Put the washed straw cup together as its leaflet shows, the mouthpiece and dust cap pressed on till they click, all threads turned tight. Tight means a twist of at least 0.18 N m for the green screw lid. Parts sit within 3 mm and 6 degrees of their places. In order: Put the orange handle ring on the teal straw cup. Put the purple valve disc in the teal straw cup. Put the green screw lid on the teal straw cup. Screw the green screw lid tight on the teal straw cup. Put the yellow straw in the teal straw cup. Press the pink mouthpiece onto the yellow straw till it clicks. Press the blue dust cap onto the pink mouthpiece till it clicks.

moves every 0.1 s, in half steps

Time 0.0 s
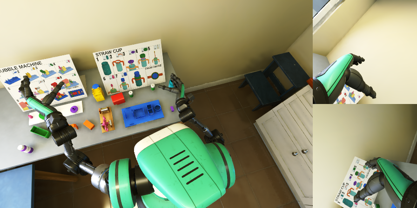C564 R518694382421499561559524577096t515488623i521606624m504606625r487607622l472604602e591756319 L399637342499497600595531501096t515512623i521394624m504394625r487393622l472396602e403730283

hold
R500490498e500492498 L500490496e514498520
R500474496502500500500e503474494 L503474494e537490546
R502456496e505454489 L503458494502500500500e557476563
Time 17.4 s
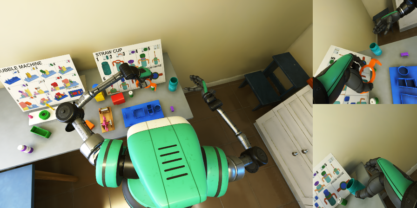C564 R556733404412524541542500591082t515498624i521595625m504595625r488596622l472596606e626724287 L492715393499600499429499430039t516491624i515418625m506454563r490457555l478458551e405687334

L605500550502512500500
L605500548502514500500
L607500548502514500500e599490547
L605504550502514500500t500482498
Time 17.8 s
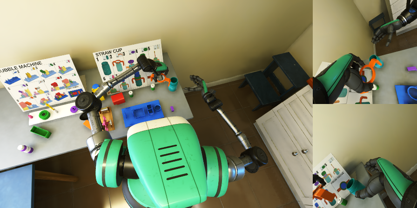C564 R556732404412524541542500591082t515498624i521595625m504595625r488596622l472596606e626724287 L511715402499600499423499436039t516491624i515418625m506454563r490457555l478458551e425687346

L601512550502512500500
L588522542502512498500
L569526534502510498500
L542520523
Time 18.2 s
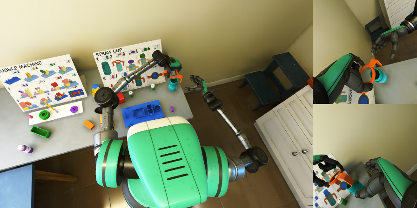C564 R557733404412524541542500591082t515498624i521595625m504595625r488596622l472596606e626724287 L532719412499600499417498444039t515491624i515418625m506454563r490457555l478458551e446687351

L517510512
hold
L496498502502500500500
hold
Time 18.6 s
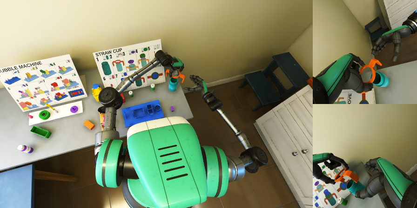C564 R556732404412524541542500591082t515498624i521595625m504595625r488596622l472596606e626724287 L534720413499600499417499444039t515491624i515418625m506454563r490457555l478458551e448688352

L498500500
L495506493502500498500
L491516489
L491532489
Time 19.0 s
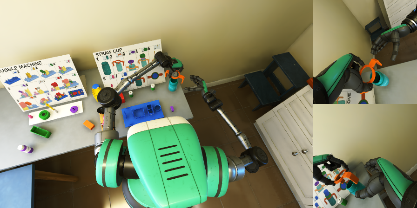C564 R557732404412524541542500591082t515498624i521595625m504595625r488596622l472596606e626724287 L533722412500600501417500444039t515491624i515418625m506454563r490457555l478458551e446689351

L497548494e488518499
L500552498e494518499
L500542500e496516500
L500530500e496514498
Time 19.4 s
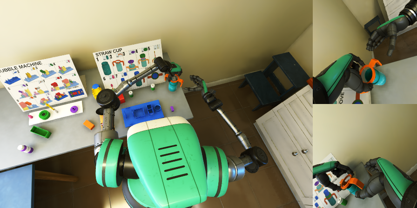C564 R556733404412524541542500591082t515498624i521595625m504595625r488596622l472596606e626724287 L533731412500600501417500444039t515491624i515418625m506454563r490457555l478458551e444692351

L498522500
L500518500
L500520500
L500520498
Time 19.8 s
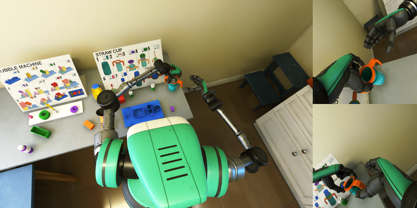C564 R556732404412524541542500591082t515498624i521595625m504595625r488596622l472596606e626724287 L533736412500600501417500444039t515491624i515418625m506454563r490457555l478458551e444695351

L500520498
L500520500
L500520500
L500512500
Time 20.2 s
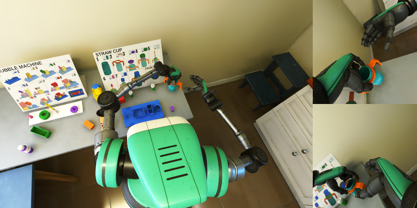C564 R556732404412524541542500591082t515498624i521595625m504595625r488596622l472596606e626724287 L533740412500600500417500444039t515491624i515418625m506454563r490457555l478458551e444697351

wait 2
Lt500486499i501514498
Lt500495500i500505500
Lt500501500i500499500
Lt500501500i500499500
Lt500502500i500498500
Lt500502500i500498500
Lt500505500i500494500m500501502r500501501l500501501
Lt500506500i500492500m500501505r500503503l501503503
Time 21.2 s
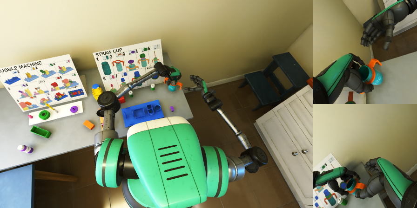C564 R556732404412524541542500591082t515498624i521595625m504595625r488596622l472596606e626724287 L533741412500600501417500444045t515495624i515414625m506455563r490457556l478458551e444697351

Lm500500506r500501505l501502505
Lt500502500m500500506r500503505l500501503
Lm500500506r500501506l500499504
L500490500m500501505l500501504
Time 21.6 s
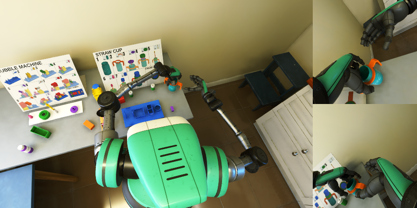C564 R556732404412524541542500591082t515498624i521595625m504595625r488596622l472596606e626724287 L533741412500600501417500444052t515499624i515408625m506455571r490460562l478460555e444697351

L498476500r500499503l501501504
L494454497m500501502r500500502
L483442494r500500502
L447446486502494502500e449472492
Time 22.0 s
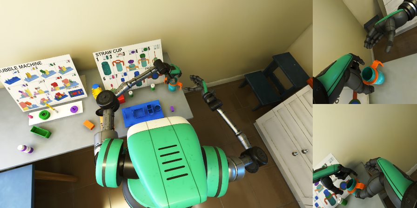C564 R556733404412524541542500591082t515498624i521595625m504595625r488596622l472596606e626724287 L532735412500600501417500444052t515499624i515408625m506456574r490460565l479461559e443694351

L410462478504490504500e413478482
L386478473504488504500e395486470
L383490471502488504500t500498500i500502500e396496462
L383496471502488504500t500495500i500505500e400496455
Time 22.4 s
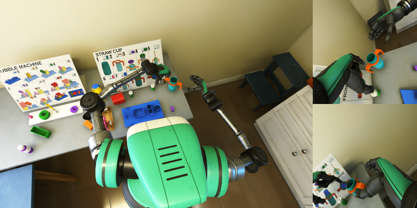C564 R556732404412524541542500591082t515498624i521595625m504595625r488596622l472596606e626724287 L511727406497600504422500438051t515499624i515408625m506457574r490460566l479461559e424691345

L383500469501488506500
L383500471501488506500t500496500i500505500
L383500471501488506500t500499500i500501500
L381500471503488506500t500493500i500507500m500500499r500500499l500500499
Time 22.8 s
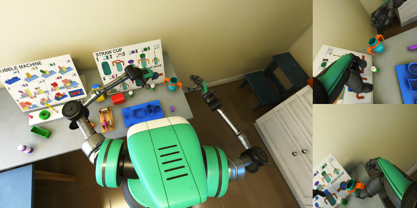C564 R556732404412524541542500591082t515498624i521595625m504595625r488596622l472596606e626724287 L488727400493600505427499431044t515494624i515414625m506457574r490460566l479461559e405691334

L381500469503488506500t500499500i500501500m500499500r500499500l500500501
L381500469501488506500t500493500i500508500m500500499r500500499l500500499
L381500471501488506500t500501500i500498500m500500501r500500501l500500501
L381500471501486506500
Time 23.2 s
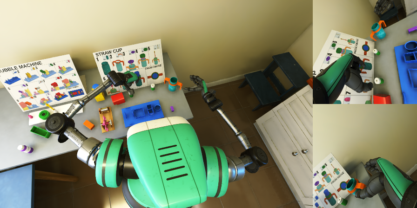C564 R556732404412524541542500591082t515498624i521595625m504595625r488596622l472596606e626724287 L464727394489599507433498425036t515489625i515419626m506456574r490460566l478461559e391691317

L383502471504486504500
L383500471504488504500
L383500471503488506500
L383500469501488506500
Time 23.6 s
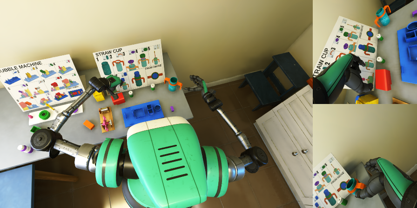C564 R556732404412524541542500591082t515498624i521595625m504595625r488596622l472596606e626724287 L440727388484598509441498420040t515491625i515415625m506457575r490460566l478461560e383689298

L383500469501488506500
L383498471503488506500
L383500471503488506500e493494423
L383500469504488504500e498502427
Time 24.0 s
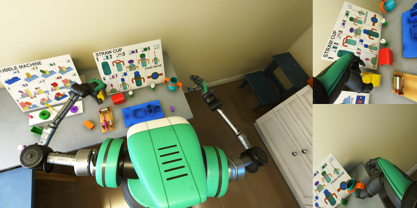C564 R556732404412524541542500591082t515498624i521595625m504595625r488596622l472596606e626724287 L417728382480597510448498415040t515491625i515415625m506457575r490460566l478461560e380686281

L383500469504488504500e502500432
L383502469503486506500e505494440
L383506471503486506500e506494446
L388518471503486506500e507498455
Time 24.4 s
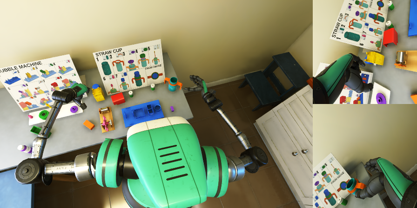C564 R556733404412524541542500591082t515498624i521595625m504595625r488596622l472596606e626724287 L393728376476596511456499410040t515491625i515415625m506457575r490460566l478461560e381686268

L396538472503486506500e506500460
L412566476503486506500
L430584480503488506500
L453584485503490506500
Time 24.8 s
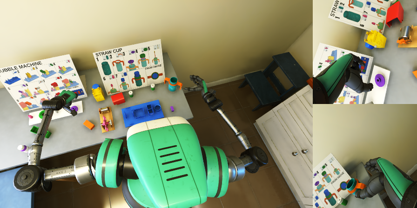C564 R556732404412524541542500591082t515498624i521595625m504595625r488596622l472596606e626724287 L376737371472595510463499407040t515491625i515415625m506457575r490460566l478461560e382686262

L471566493504492504500
L486536496502496502500
hold
hold
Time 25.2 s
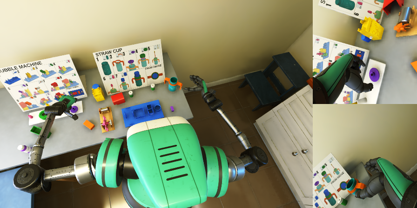C564 R556732404412524541542500591082t515498624i521595625m504595625r488596622l472596606e626724287 L371749370469595510468500405040t515491625i515415625m506457575r490460566l478461560e382685261

hold
hold
L500514500
L500528498
L500534498
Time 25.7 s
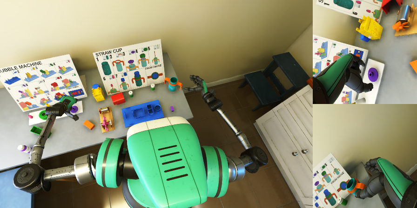C564 R556732404412524541542500591082t515498624i521595625m504595625r488596622l472596606e626724287 L371751370469595510468500405040t515491625i515415625m506457575r490460566l478461560e382685262

L500530500t500498500i500502500
L500526500t500492500i500508500
L500524500t500489500i500512500
L500516500t500489500i500510500
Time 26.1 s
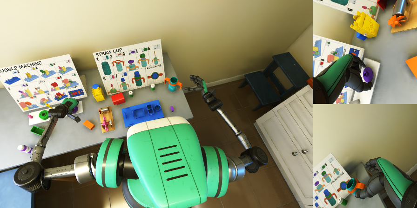C564 R556732404412524541542500591082t515498624i521595625m504595625r488596622l472596606e626724287 L371757370469595510468500405031t515485625i515422626m506457575r490460566l478461560e382685263

Lt500497500i500504500m500500499r500500499l501500499
Lt501492499i501509499m500500497r500500497l501500498
Lt502485497i502516497l501500497
Lt502484497m500500497r500500497
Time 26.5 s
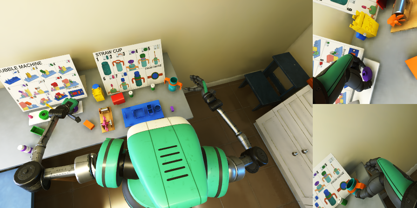C564 R556732404412524541542500591082t515498624i521595625m504595625r488596622l472596606e626724287 L371757370469595511468500405028t514483624i514424626m506457572r490460564l479461558e382685264

Lt502482497i503519496m500500497r500500497l501500497
Li503519496m500500497r500500497
Lm500500497r500500497l501500498
Li502519496m500500497r500500497l500500498
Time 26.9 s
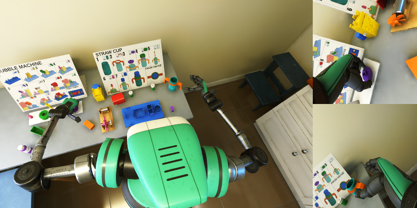C564 R556732404412524541542500591082t515498624i521595625m504595625r488596622l472596606e626724287 L371757370469595511468500405027t515483624i515424625m506456569r490460561l480461555e382685264

L500488498e501506494
L502460498m500500497r500499497l500500498e504504486
L514428504500506500500e504502484
L532410506500516500500m500500497l500499498
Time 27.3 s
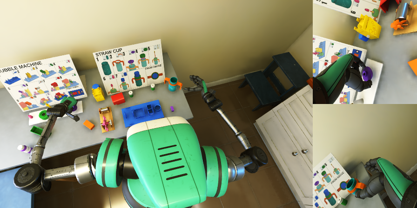C564 R556733404412524541542500591082t515498624i521595625m504595625r488596622l472596606e626724287 L371752370469595511468500405027t515483624i515425625m506456566r491460558l479461553e382686262

L547396513500522500500
L555400512500524500500m500499498r499499499
L568410518500526500500
L582428521500528500500m500499499r499499499l500499500
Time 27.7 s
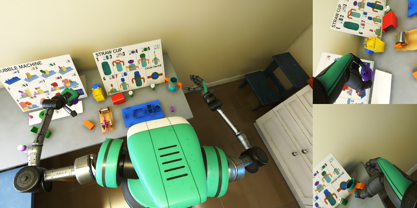C564 R556732404412524541542500591082t515498624i521595625m504595625r488596622l472596606e626724287 L383731372471594516451500413027t515483624i515425625m506456563r490459557l479460551e382685262

L598452525498528500500
L606474528498528500500
L612490529500526498500t500482496r500498499l500499499
L612496529500526498500
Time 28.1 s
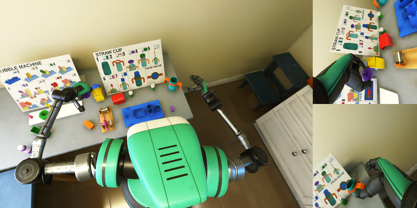C564 R556732404412524541542500591082t515498624i521595625m504595625r488596622l472596606e626724287 L403724378475594521435499424027t515483624i515425625m506455562r490458556l478459551e381686270

L612498527500526500500
L612500529500526500500
L614500527500524498500
L612500527500524498500
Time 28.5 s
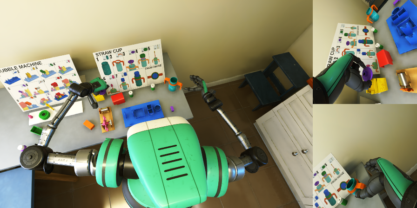C564 R556732404412524541542500591082t515498624i521595625m504595625r488596622l472596606e626724287 L426724384479595525423499436027t514482624i515425625m506455562r490457556l478458550e381687284

L612500527502524500500
L612498529502526500500
L612498529502526500500e524502589
L612500527500526500500e530500588
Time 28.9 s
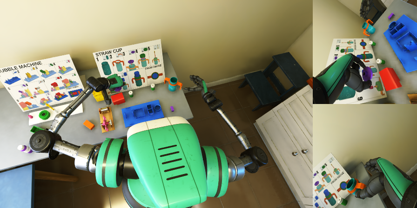C564 R556732404412524541542500591082t515498624i521595625m504595625r488596622l472596606e626724287 L449724390483594528413499451027t514482624i515425625m506455562r490457556l478458550e384689301

L612498527500524500500
L612502527500524498500
L612498529502524498500
L612498527502526498500
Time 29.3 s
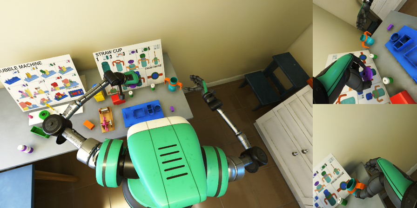C564 R556732404412524541542500591082t515498624i521595625m504595625r488596622l472596606e626724287 L471724396489594531406499467027t514482624i515425625m506455562r490457556l478458550e393689319

L612498525500526500500
L612500527500524500500
L610500526502524500500
L610500526502524500500e580498561
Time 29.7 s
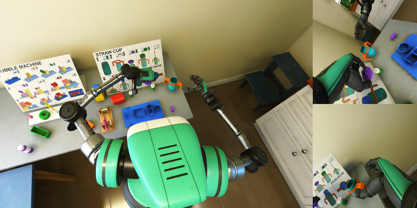C564 R556732404412524541542500591082t515498624i521595625m504595625r488596622l472596606e626724287 L494724402494595532401499484027t514482624i515425625m506455562r490457556l478458550e407690335

L610498526502526498500t502482497e588496558
L612498527502526498500e595498553
L608508526502524500500e599506547
L606514528502524500500e602508540
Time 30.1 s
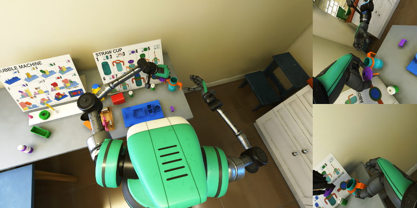C564 R556732404412524541542500591082t515498624i521595625m504595625r488596622l472596606e626724287 L516724407500594533400499501027t515482624i515425625m506455562r490457556l478458550e426690346

L592522524500522500500e593512529
L572526518500518498500e576512519
L543520511502512498500e545510507
L518510504e518506502
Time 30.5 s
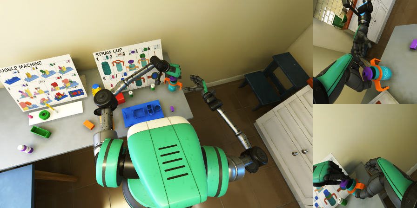C564 R557732404412524541542500591082t515498624i521595625m504595625r488596622l472596606e626724287 L532729411504595532401500514027t515482624i515425625m506455562r490457556l478458550e442692351

hold
hold
hold
hold
hold
